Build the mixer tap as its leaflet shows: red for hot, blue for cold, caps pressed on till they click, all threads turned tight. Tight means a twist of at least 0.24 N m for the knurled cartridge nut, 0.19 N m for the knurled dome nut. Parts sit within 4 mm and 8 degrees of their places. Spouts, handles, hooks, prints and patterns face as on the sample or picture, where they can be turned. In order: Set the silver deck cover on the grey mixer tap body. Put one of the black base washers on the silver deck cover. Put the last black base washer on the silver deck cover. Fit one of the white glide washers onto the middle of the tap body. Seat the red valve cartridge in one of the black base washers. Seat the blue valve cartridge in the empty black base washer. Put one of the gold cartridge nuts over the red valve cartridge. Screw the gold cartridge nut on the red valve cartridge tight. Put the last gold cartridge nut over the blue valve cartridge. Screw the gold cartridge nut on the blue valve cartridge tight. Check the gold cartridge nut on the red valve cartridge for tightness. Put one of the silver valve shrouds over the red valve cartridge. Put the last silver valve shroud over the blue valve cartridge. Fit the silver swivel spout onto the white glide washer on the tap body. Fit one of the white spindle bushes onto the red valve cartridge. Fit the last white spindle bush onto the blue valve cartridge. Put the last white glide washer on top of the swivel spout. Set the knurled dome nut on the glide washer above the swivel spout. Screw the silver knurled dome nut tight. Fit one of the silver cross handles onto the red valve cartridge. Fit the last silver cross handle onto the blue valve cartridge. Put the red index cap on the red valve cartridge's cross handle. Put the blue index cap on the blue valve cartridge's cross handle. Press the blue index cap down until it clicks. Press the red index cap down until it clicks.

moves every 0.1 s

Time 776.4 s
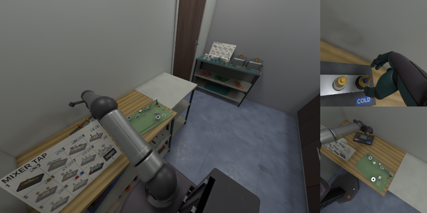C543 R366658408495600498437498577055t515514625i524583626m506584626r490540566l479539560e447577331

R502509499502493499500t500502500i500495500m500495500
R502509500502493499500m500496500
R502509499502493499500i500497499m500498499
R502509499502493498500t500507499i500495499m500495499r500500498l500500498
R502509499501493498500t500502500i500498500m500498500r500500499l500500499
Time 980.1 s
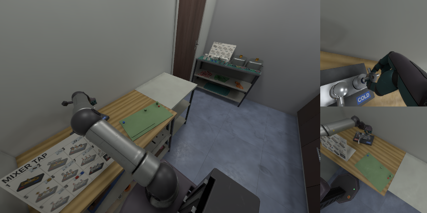C543 R366655409500600503461497592010t515529624i515564625m507545563r490543556l478542551e435581317

hold
hold
hold
R501503499499500500500
R501506498
R501510498
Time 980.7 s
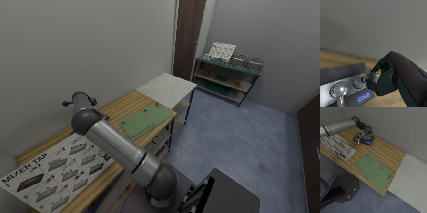C543 R366656409500600502461498592010t515529624i515564625m507545563r490543556l478542551e435581318

R501511499500501500500
hold
R501504500
R501501500500500500500
hold
hold
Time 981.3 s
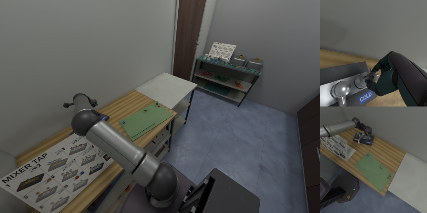C543 R366659409500600502461498592010t515529624i515564625m507545563r490543556l478542551e434583318

hold
R501500499500499500500
R501501499
R501502499
R502505500
R502507499
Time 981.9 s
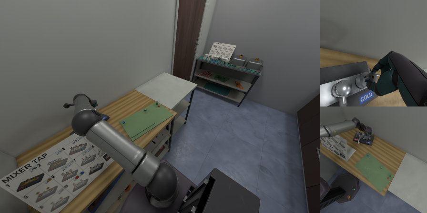C543 R366660409500600502461498592010t515529624i515564625m507545563r490543556l478542551e434583318

R502507499
hold
hold
hold
hold
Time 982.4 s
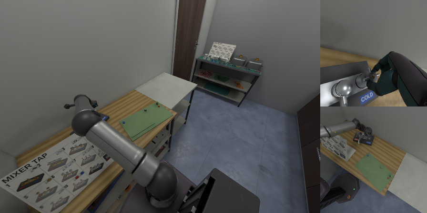C543 R366661409500600503461497592010t515529624i515564625m507545563r490543556l478542551e434583318

hold
R502505499
R502509499
R502512499501501500500
R502514498
R502512498
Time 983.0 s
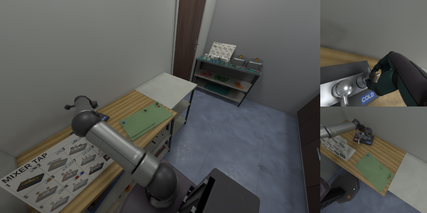C543 R366663409499600504461496592010t515529624i515564625m507545563r490543556l478542551e433584318

R502508499500500499500
R502503499
R502500500
R502499500
R501499500
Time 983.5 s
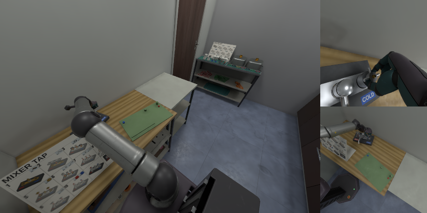C543 R366663409500600504461497592010t515530624i515564625m507545563r490543556l478542551e433585317

R501499500
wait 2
Rt501515496i502485496
Rt501505499i501495499
Rt500499500i500501500
Rt500497500i500503500
Rt500495500i500505500
R502499500t500493500i500507500m500499505r500498503l501498503
